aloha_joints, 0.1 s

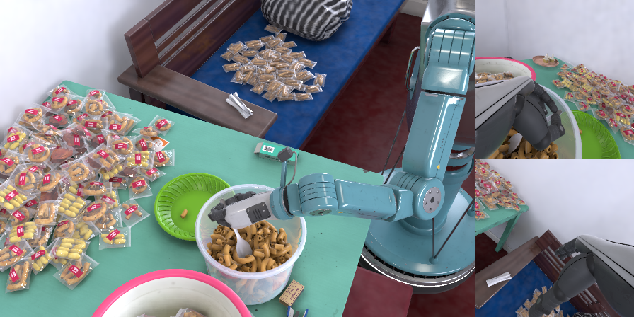R joints 111 8 -77 88 61 -96 75, 567 25 281, 0 0 -100, 100 0 0, 96, tips 15 -12 123, 21 106 124, 4 106 125. L joints 4 39 56 97 58 -67 42, 447 640 147, 68 -39 -62, -47 -88 3, 0, tips 16 -36 106, 19 -55 108, 6 -43 70. Torso joints 208. Camera 160 1269 1085, 25 -61 -75, -93 -38 1
[0.065, 0.683, 0.979, 1.689, 1.013, -1.174, 0.727, 0.00, 0.016, -0.036, 0.106, 0.019, -0.055, 0.108, 0.006, -0.043, 0.070, 1.936, 0.133, -1.350, 1.532, 1.066, -1.682, 1.314, 1.00, 0.015, -0.012, 0.123, 0.021, 0.106, 0.124, 0.004, 0.106, 0.125, 0.208]

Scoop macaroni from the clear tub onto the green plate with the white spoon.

[0.033, 0.718, 0.935, 1.700, 0.928, -1.197, 0.740, 0.00, 0.017, -0.039, 0.104, 0.019, -0.051, 0.106, 0.006, -0.043, 0.069, 1.936, 0.133, -1.350, 1.531, 1.066, -1.682, 1.314, 1.00, 0.015, -0.012, 0.123, 0.021, 0.106, 0.124, 0.004, 0.106, 0.125, 0.208]
